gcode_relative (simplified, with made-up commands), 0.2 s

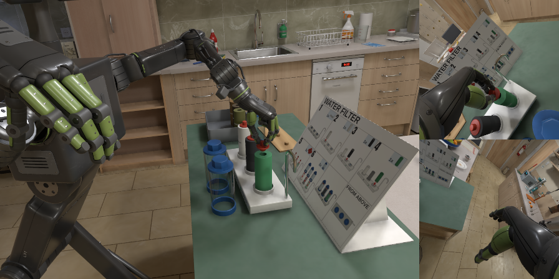R 309 -383 462, 0 0 -100, 100 0 0, 96, tips 15 -12 123, 21 106 124, 4 106 125, -13 107 122, -28 104 102. L 509 163 204, 1 -1 -100, -99 10 -1, 7, tips 15 -36 124, 24 -58 125, 6 -58 125, -10 -43 56, -22 -41 51. Base. Camera 543 -652 595, -21 88 -42, 98 19 -9

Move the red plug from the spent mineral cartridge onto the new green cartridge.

T2 G91 G1 X0.2 Y-0.4 Z-5.1 A0.0 B0.0 C0.0 S0.0
